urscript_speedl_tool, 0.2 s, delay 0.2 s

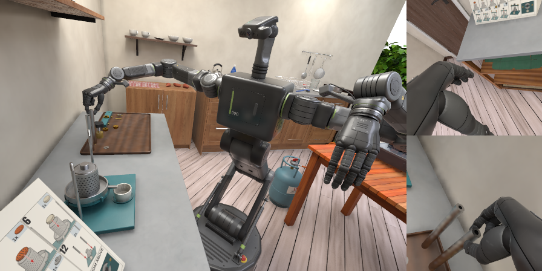R -486 355 883, -15 95 -27, -47 -31 -83, 6, tips 16 32 124, 16 62 125, 7 44 66, -10 41 58, -20 38 54. L 354 240 401, 0 100 0, 60 0 80, 96, tips 15 12 123, 21 -106 124, 4 -106 125, -13 -107 122, -28 -104 102. Base. Camera 535, 5 42 91, 99 -13 0

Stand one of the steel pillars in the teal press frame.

speedl(in_tool([0.014, 0.023, -0.078, 0.00, 0.00, 0.00]), a=5) # right
rq_move(255) # right
set_thumb([0.000, 0.000, 0.000]) # right
set_index([0.000, 0.000, 0.000]) # right
set_middle([0.000, 0.000, 0.000]) # right
set_ring([0.000, 0.000, 0.000]) # right
set_little([0.000, 0.000, 0.000]) # right
speedl(in_tool([0.000, 0.000, 0.000, 0.00, 0.00, 0.00]), a=5) # left
rq_move(0) # left
set_thumb([0.000, 0.000, 0.000]) # left
set_index([0.000, 0.000, 0.000]) # left
set_middle([0.000, 0.000, 0.000]) # left
set_ring([0.000, 0.000, 0.000]) # left
set_little([0.000, 0.000, 0.000]) # left
set_base([0.000, 0.000, 0.00])
